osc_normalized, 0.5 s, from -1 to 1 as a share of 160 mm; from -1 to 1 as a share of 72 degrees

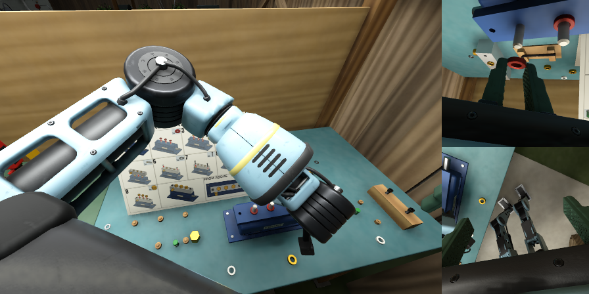R 350 -277 320, 0 -1 -100, -42 -91 0, 110. L 454 -73 139, 64 0 -77, 1 100 0, 21. Base. Camera 156 28 545, 69 25 -68, 34 -94 0

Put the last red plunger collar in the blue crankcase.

[0.000, 0.000, 0.000, 0.000, 0.000, 0.000, -1.00, -0.006, -0.011, -0.107, -0.006, -0.002, -0.001, 0.82, 0.000, 0.000, 0.000]
